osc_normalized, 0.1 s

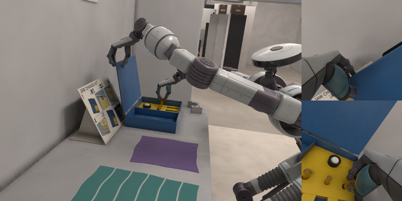R 673 -488 87, 6 -4 -100, 90 -43 7, 6, tips 21 44 153, 34 69 153, 9 72 154. L 962 -167 357, 9 -1 -100, -98 18 -9, 28, tips 21 -34 153, 34 -83 154, 9 -83 155. Base. Camera 795 1386 598, -2 -96 -27, -100 0 8

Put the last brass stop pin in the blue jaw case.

[0.013, 0.001, -0.027, -0.001, 0.010, 0.000, 1.00, 0.000, 0.000, 0.000, 0.000, 0.000, 0.000, 0.000, 0.000, 0.000, 0.000, 0.000, 0.000, 0.000, 0.000, 0.000, 0.52, 0.000, 0.000, 0.000, 0.000, 0.000, 0.000, 0.000, 0.000, 0.000, 0.000, 0.000, 0.000]
